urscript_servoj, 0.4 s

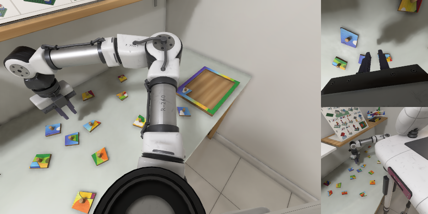R joints 20 107 -88 107 106 -87 45, 627 275 71, 0 0 -100, 68 -74 1, 23. Torso joints 481. Base. Camera 245 -14 507, 62 -11 -77, -18 -98 0
servoj([0.3413, 1.8634, -1.5420, 1.8720, 1.8559, -1.5161, 0.7830])
rq_move(203)
set_torso([0.481])
set_base([0.000, 0.000, 0.0000])

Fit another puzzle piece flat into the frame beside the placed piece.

servoj([0.1158, 1.8399, -1.5838, 1.7315, 1.8323, -1.5159, 0.7517])
set_base([0.000, 0.000, 0.0001])
